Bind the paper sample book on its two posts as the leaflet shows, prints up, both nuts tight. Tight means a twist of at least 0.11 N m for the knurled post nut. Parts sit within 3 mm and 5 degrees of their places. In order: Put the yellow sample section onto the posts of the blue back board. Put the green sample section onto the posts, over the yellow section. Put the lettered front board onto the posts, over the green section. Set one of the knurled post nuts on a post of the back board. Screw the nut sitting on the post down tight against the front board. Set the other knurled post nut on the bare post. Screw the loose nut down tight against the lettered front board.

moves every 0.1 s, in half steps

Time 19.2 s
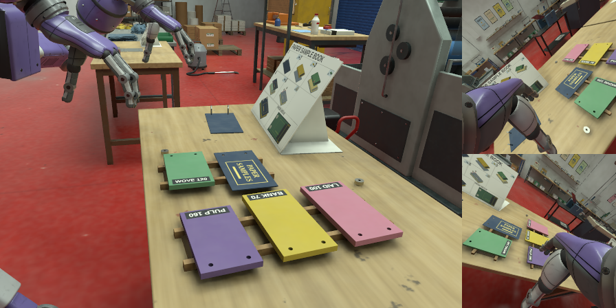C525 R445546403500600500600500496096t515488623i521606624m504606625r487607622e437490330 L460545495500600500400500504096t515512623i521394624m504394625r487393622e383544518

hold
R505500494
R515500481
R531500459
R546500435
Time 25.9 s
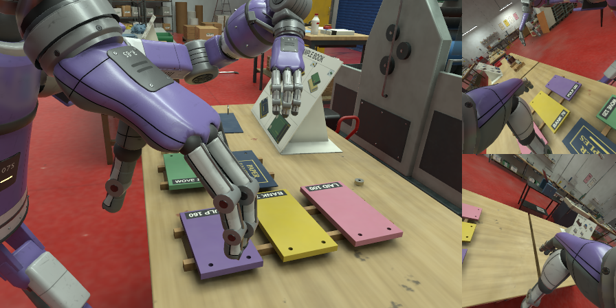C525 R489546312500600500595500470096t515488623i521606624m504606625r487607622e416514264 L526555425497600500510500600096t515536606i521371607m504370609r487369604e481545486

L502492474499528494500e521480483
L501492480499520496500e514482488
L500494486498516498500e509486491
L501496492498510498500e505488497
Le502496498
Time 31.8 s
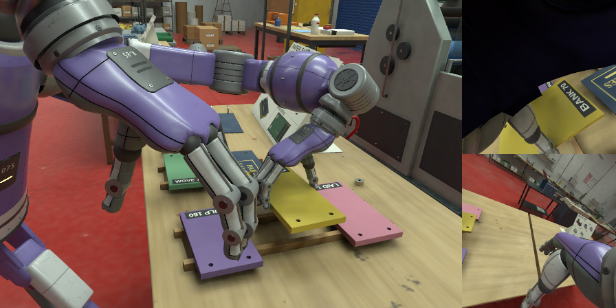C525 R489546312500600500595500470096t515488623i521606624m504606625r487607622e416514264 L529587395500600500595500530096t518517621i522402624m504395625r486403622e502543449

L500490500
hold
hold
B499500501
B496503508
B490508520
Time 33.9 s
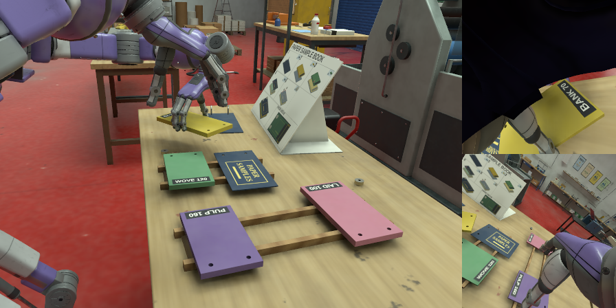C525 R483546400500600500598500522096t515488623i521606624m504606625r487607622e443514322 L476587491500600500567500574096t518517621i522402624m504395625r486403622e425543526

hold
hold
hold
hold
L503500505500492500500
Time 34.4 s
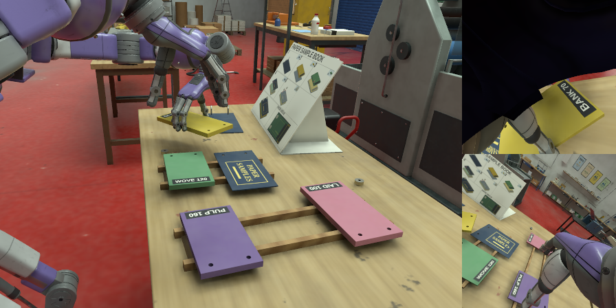C525 R483546400500600500598500522096t515488623i521606624m504606625r487607622e443514322 L476587492500600500567500574096t518517621i522402624m504395625r486403622e426543526

L506498515500482500500
L511498527500468500500
L515500538500454500500
L519502543500446500500
L521500548500442500500
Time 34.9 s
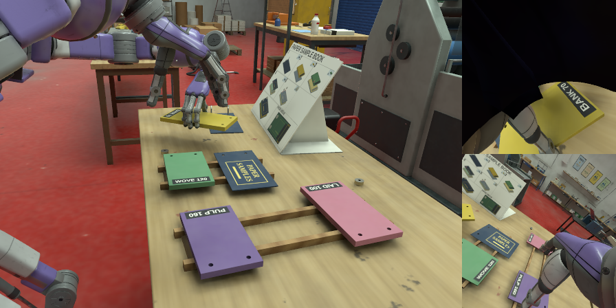C525 R483546400500600500598500522096t515488623i521606624m504606625r487607622e443514322 L479587500500600500535500594096t518517621i522402624m504395625r486403622e421544530

L521500548500442500500
L521498548501442498500e467494528
L521498548501442498500e465490528
L520500545501444498500
L520500545500444500500
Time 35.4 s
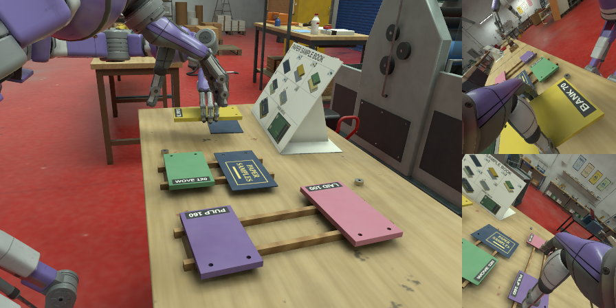C525 R483546400500600500598500522096t515488623i521606624m504606625r487607622e443514322 L485588513500600500481499598096t518517621i522402624m504395625r486403622e412543536

L519500546498444499500
L521500548500444497500
L521500548501442498500
L520498545500442500500
L521498548500442500500e473492514
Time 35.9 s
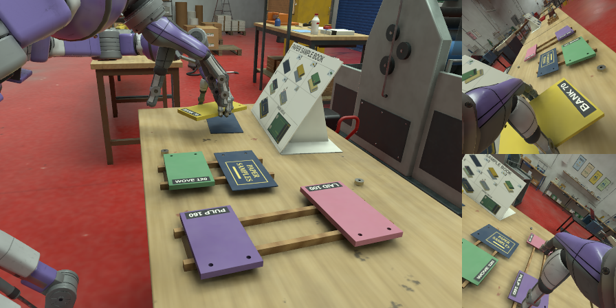C525 R483546400500600500598500522096t515488623i521606624m504606625r487607622e443514322 L490588526500600500434500575096t518517621i522402624m504395625r486403622e405543541

L521500548500442500500e477488512
L520500545501444498500
L520500545501442498500
L522500546500442500500
L521498548500442500500
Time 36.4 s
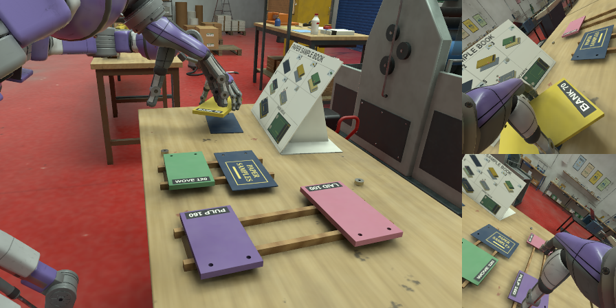C525 R483546400500600500598500522096t515488623i521606624m504606625r487607622e443514322 L496588538500600500405500531096t518517621i522402624m504395625r486403622e400541543

L519500546500444500500
L519502543501446498500
L519508541501448498500
L513520526500464500500e505498497
L506528512500482500500e507502498
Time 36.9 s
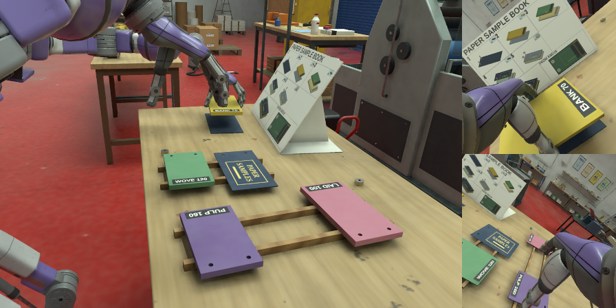C525 R483546400500600500598500522096t515488623i521606624m504606625r487607622e443514322 L500591548500600500401500490096t518517621i522402624m504395625r486403622e401540543

L502520504
hold
hold
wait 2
L498502499
L498508499
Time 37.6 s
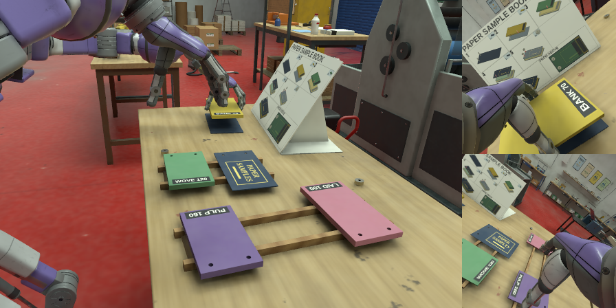C525 R483546400500600500598500522096t515488623i521606624m504606625r487607622e443514322 L500593548500600500401500489096t518517621i522402624m504395625r486403622e401541543

L498512499
L500512500
L500510500
L500510500
L500510500
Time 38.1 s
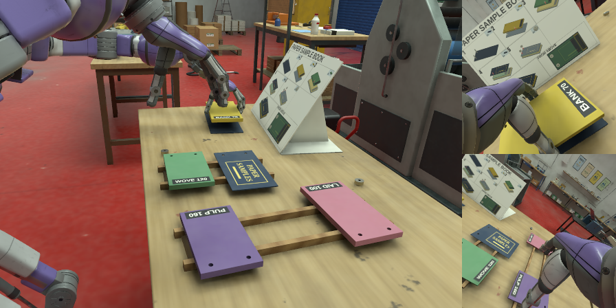C525 R483546400500600500598500522096t515488623i521606624m504606625r487607622e443514322 L500596548500600500401500489096t518517621i522402624m504395625r486403622e401542543

L500508500
hold
hold
hold
L498506499
L498514499
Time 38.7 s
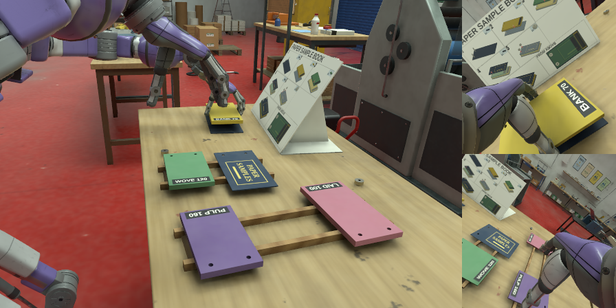C525 R483546400500600500598500522096t515488623i521606624m504606625r487607622e443514322 L500598548500600500401500489096t518517621i522402624m504395625r486403622e402543542

L499522502
L500526500
L500524500
L500518500500498500500
L500508500
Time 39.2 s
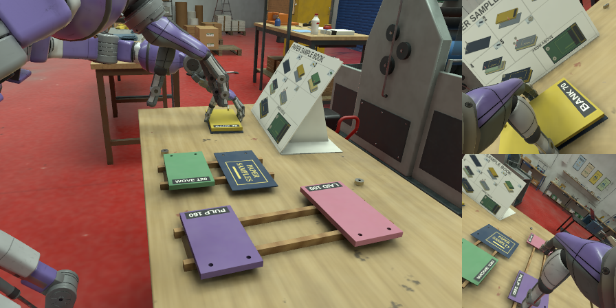C525 R483546400500600500598500522096t515488623i521606624m504606625r487607622e443514322 L500604548500600500401500488096t518517621i522402624m504395625r486403622e402545542

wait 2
L499500502t499494502i500506501r500505501
Lt500499500i500500501r500500501
Lt500501499i500499500m500499500r500499500
L500496500t500501499i500498500m500498500r500498500
L500486500t500502499i500498500m500497500r500498500
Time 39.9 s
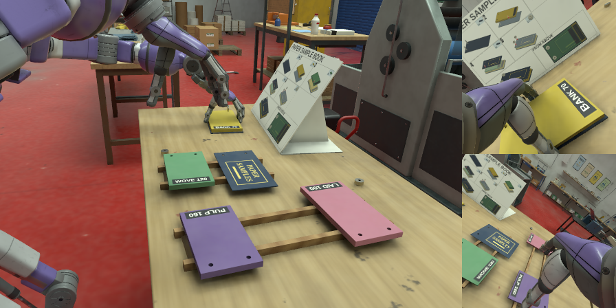C525 R483546400500600500598500522096t515488623i521606624m504606625r487607622e443514322 L500604548500600500401500488096t519519620i522400624m504394625r486401623e402545542

L498470499t501503499i500497500m500496499r500497500
L499444494t499507496i500495500m500492496r501487496
L498424486t496507495i499486494m500492495r501488495e494466508
L491438454t496503497r501489495
L482462421500498500500t498498501i499492496r501494497
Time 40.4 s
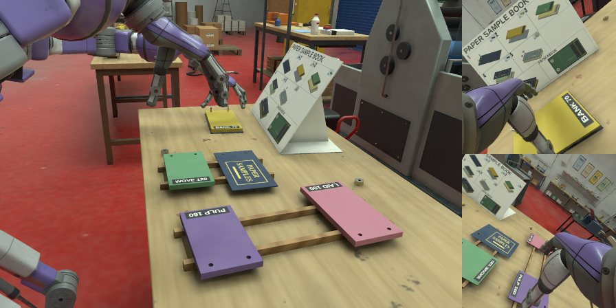C525 R483546400500600500598500522096t515488623i521606624m504606625r487607622e443514322 L499591544501600500401501488096t516527615i521387620m504385620r487388618e400539544

L476486399500496500500t500495502i500498499
L475498395t500496501
L476504396499498502500
L477504394499496502500e515500494
L477504392e523500490
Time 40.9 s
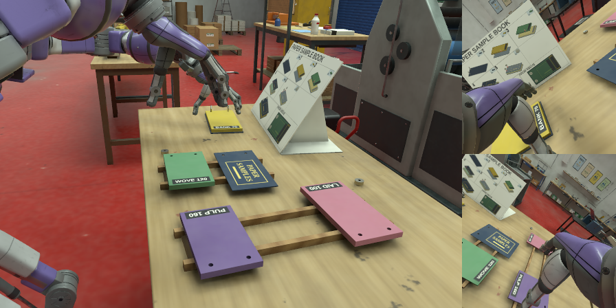C525 R483546400500600500598500522096t515488623i521606624m504606625r487607622e443514322 L493589516501600500401501485096t515521618i521385619m504384620r488384617e399539544

L476502396500496500500e530504485
L478504397e535508482
L478504397499498502500e542508477
L476504396499498502500e549508471
L476502393499496502500
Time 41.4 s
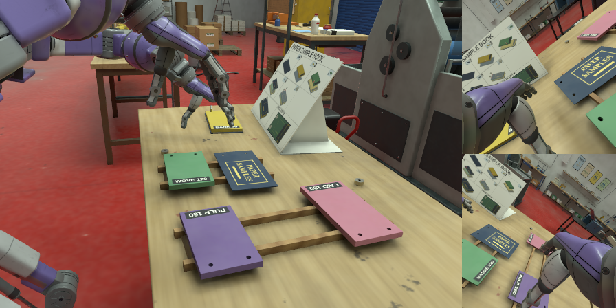C525 R483546400500600500598500522096t515488623i521606624m504606625r487607622e443514322 L487590488501600500402501482096t515521618i521385619m504384620r488384617e409541539

L477504394
L476504396500498500500
L476504396500496500500
L476502396e565508432
L479502401500498500500e560506432
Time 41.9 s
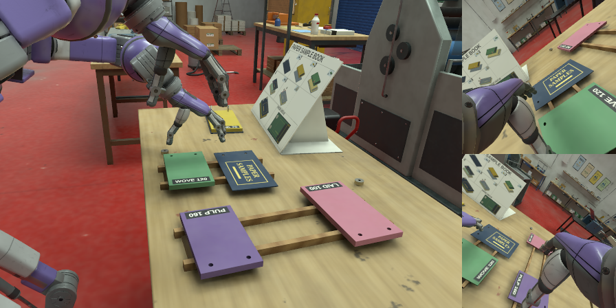C525 R483546400500600500598500522096t515488623i521606624m504606625r487607622e443514322 L481591460500600500402500478096t515521618i521385619m504384620r488384617e426545525

L480502410500498500500e552508432
L484504433e537508448
L490502456
L495500481
hold
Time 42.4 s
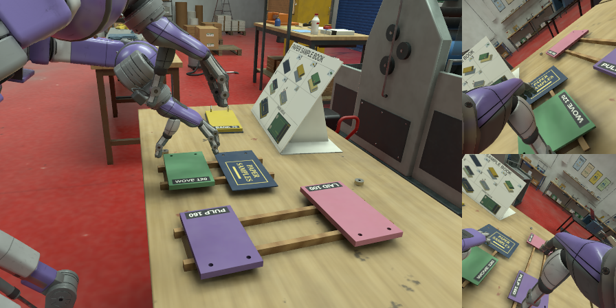C525 R483546400500600500598500522096t515488623i521606624m504606625r487607622e443514322 L477591445500600500403501477096t515521618i521385619m504384620r488384617e435546513

hold
hold
L500512500499498502500
L500524500
L502538501
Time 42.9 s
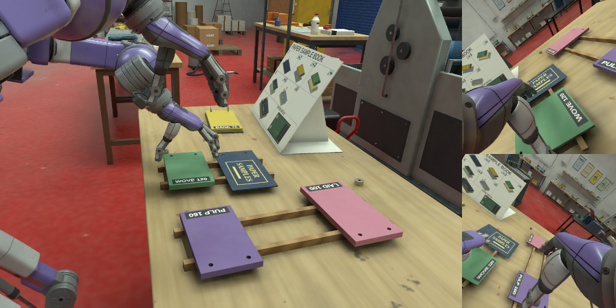C525 R483546400500600500598500522096t515488623i521606624m504606625r487607622e443514322 L477595445500600500403500477096t515521618i521385619m504384620r488384617e434548513

L502544501
L500542500
L500530500
L500514500
hold
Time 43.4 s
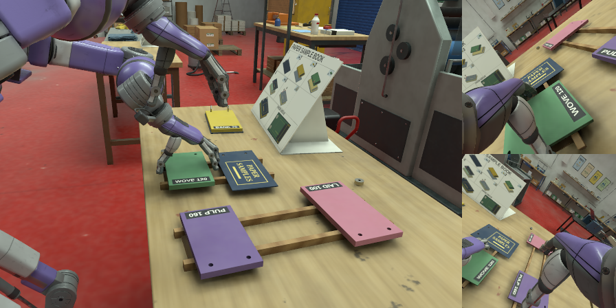C525 R483546400500600500598500522096t515488623i521606624m504606625r487607622e443514322 L478602445500600500403500477096t515521618i521385619m504384620r488384617e433553513

hold
Lt499501501i500505503m500505504r500506504
Lt500494504i500512504r499512504
Lt501486506i501512504m500506503r498512504
Lt501489504i501512504m500507503r499512503
Lt502489503i500512502m500506502r500512502
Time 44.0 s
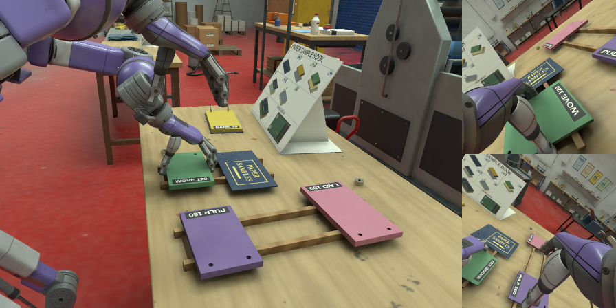C525 R483546400500600500598500522096t515488623i521606624m504606625r487607622e443514322 L478602445500600500403500477096t516514622i522397624m504392625r486397622e433553513

Lt501492502i500512502r501512502
Lt500489503i500511502r500512502
Lt499480504r500512501
Lt499479504i500508502r500512501
hold
Li500510502r501513501
hold
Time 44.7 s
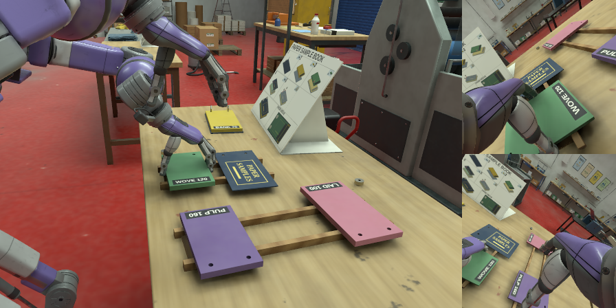C525 R483546400500600500598500522096t515488623i521606624m504606625r487607622e443514322 L477602445500600500403500477096t519513622i521398624m504395625r486400622e433553513

L502498501
L502486501
L502470501e506478499
L504442511e504462511
L506426528e494456526
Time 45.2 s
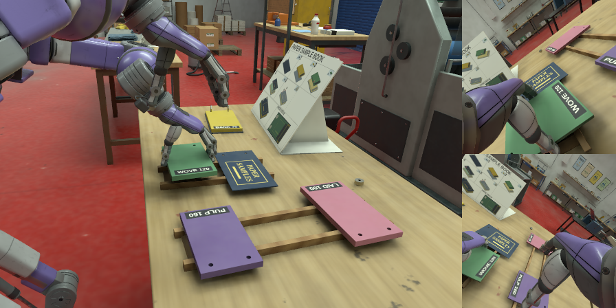C525 R483546400500600500598500522096t515488623i521606624m504606625r487607622e443514322 L478594447500600500403500477096t520512623i521397624m504395625r486400622e434549514

L511442563500502500500e471466551
L520474593500504500500e448478571
L521494607e437488575
L522498610500504500500e432490568
L521500607e434490560
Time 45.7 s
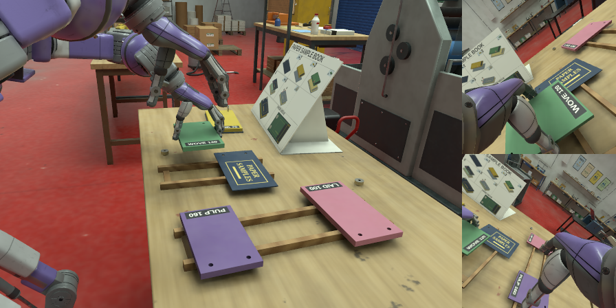C525 R483546400500600500598500522096t515488623i521606624m504606625r487607622e443514322 L483588472500600500402500480096t520512623i521397624m504395625r486400622e421543530

L525498610500502500500e434488552
L522500610500502500500e438490545
L523500608500504500500e441492538
L522500610e446492531
L522498610500502500500e454490525
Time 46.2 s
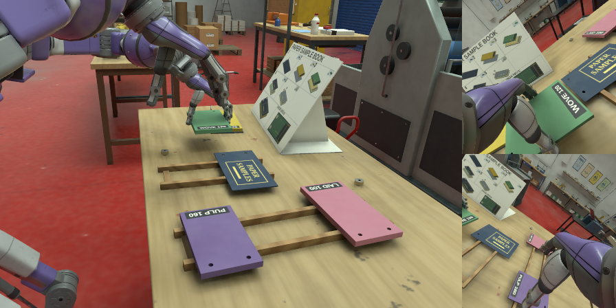C525 R483546400500600500598500522096t515488623i521606624m504606625r487607622e443514322 L489588501499600499402499482096t520512623i521397624m504395625r486400622e404540541

L522498610501504498500e462494518
L523498608e472494513
L522500610500502500500e480492509
L523500608500504500500
L523498608
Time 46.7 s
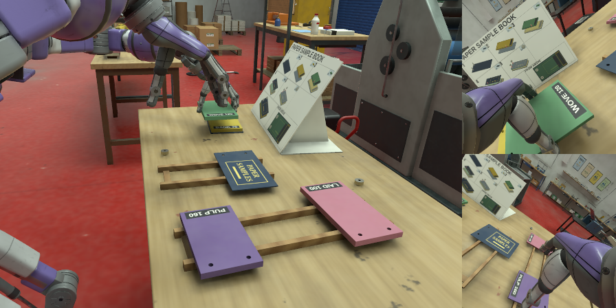C525 R483546400500600500598500522096t515488623i521606624m504606625r487607622e443514322 L494588530499600499401499486096t520512623i521397624m504395625r486400622e397539545

L521500607501504498500
L520506603
L518512589
L512520558502502501500
L506524528
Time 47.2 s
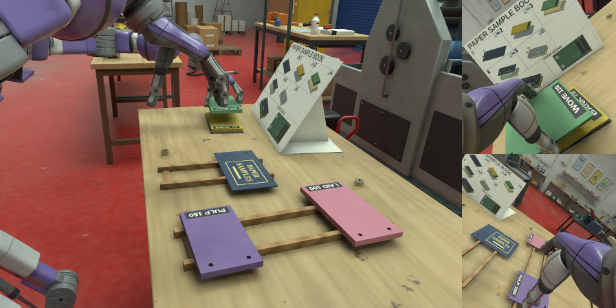C525 R483546400500600500598500522096t515488623i521606624m504606625r487607622e443514322 L498592552499600499401499488096t520512623i521397624m504395625r486400622e400540543

L502518507
hold
L498498499501500498500
L498498499
hold
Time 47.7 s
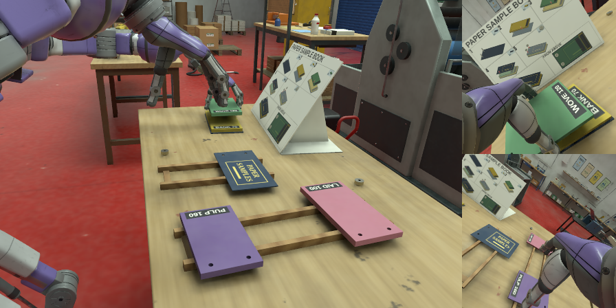C525 R483546400500600500598500522096t515488623i521606624m504606625r487607622e443514322 L498593552500600500401500488096t520512623i521397624m504395625r486400622e401541543

L500500500
L500502500
L498506499499502502500
L498508499499504502500
L498512499499504502500
L500512500
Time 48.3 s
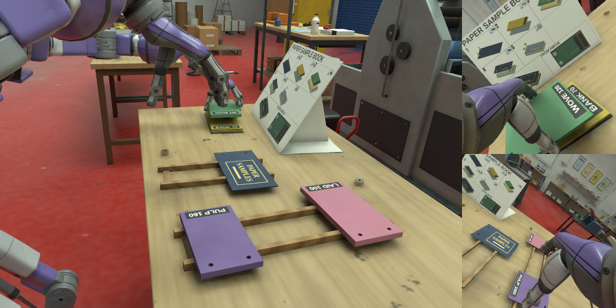C525 R483546400500600500598500522096t515488623i521606624m504606625r487607622e443514322 L498595552499600499400499490096t520512623i521397624m504395625r486400622e401542543

L500510500
L500508500
L501506498
L501504498
hold
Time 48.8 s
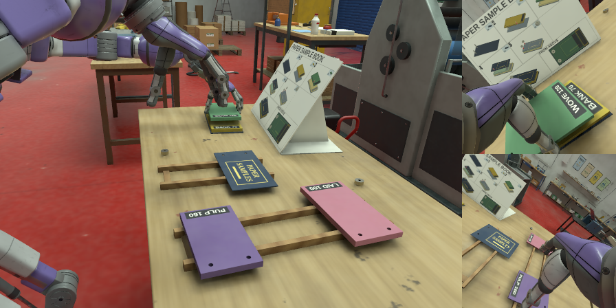C525 R483546400500600500598500522096t515488623i521606624m504606625r487607622e443514322 L498598552499600499400498490096t520512623i521397624m504395625r486400622e401543542

hold
hold
L499506502
L499514502
L498520499e500500500
L498518499501500498500
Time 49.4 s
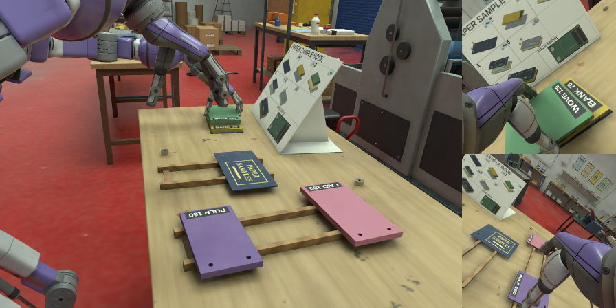C525 R483546400500600500598500522096t515488623i521606624m504606625r487607622e443514322 L498601552498600499400498490096t520512623i521397624m504395625r486400622e401544542

L500510500
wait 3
Lt498491502i500506502r501507501
Lt500499500i500500501r500500501
Lt500501500i500499500m500499500r500499500
Lt500502500i500499500m500498500r500499500
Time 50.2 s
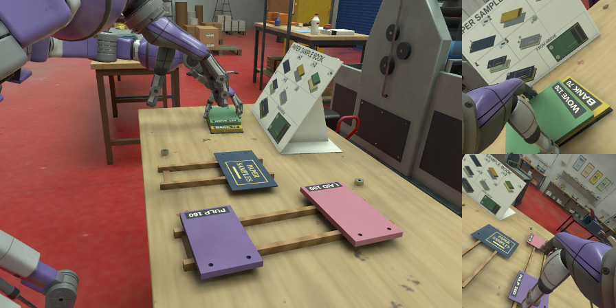C525 R483546400500600500598500522096t515488623i521606624m504606625r487607622e443514322 L498602552499600499400499490096t521515622i521395624m504395625r486398622e401544542

Lt500502500i500499500m500497499r500498500
Lt500501500i500498500m500496499r500497500
Lt498505497i500492497m500492495r501492497
Lt496509495i500489494m500490493r501488494
Lt496509494i500488493m500490493r501488494
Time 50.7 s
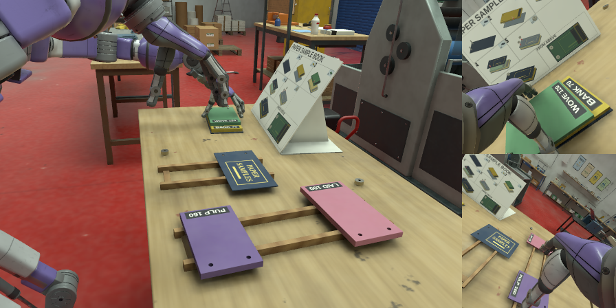C525 R483546400500600500598500522096t515488623i521606624m504606625r487607622e443514322 L498602552499600500400499490096t518522619i521386620m504385620r486387618e401544542

Lt500505496i500494495m500493495r501491495
Lt500502498i500498498m500498499r501496497
Lt496501499i500501500m500501501
Lt497499499
hold
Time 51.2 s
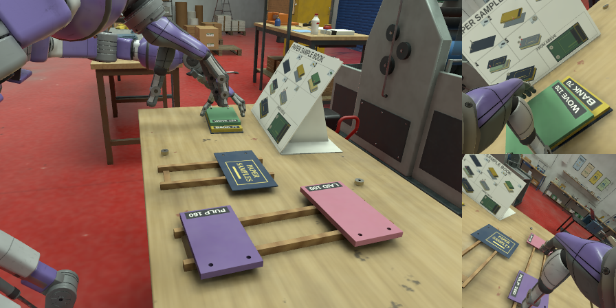C525 R483546400500600500598500522096t515488623i521606624m504606625r487607622e443514322 L498602552499600500400499490096t515525616i521382617m504382618r487381614e401544542

hold
hold
L500492500
L500476500
L502454491
L503434474
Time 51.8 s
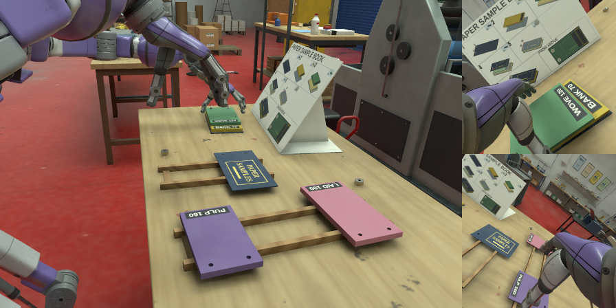C525 R483546400500600500598500522096t515488623i521606624m504606625r487607622e443514322 L498597552499600500400499490096t515524616i521382617m504382618r487381614e401542543

L507438447500498500500
L511468416502496501500
L515492392500496500500e519492492
L515502386500496500500
L513504385500496500500
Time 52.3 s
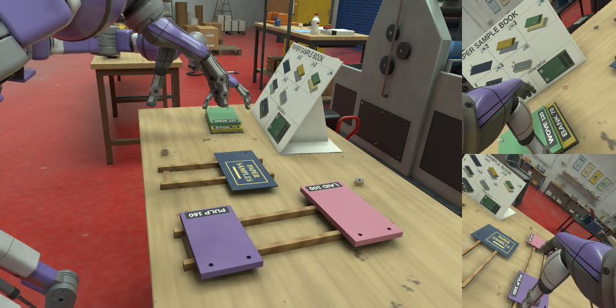C525 R483546400500600500598500522096t515488623i521606624m504606625r487607622e443514322 L501589529499600500401499487096t515524616i521382617m504382618r487381614e404539542

L514504388500496500500
L515504386499496502500
L515502386497496500500e549502468
L515502389500496500500e550500463
L515504386501496498500e556504456
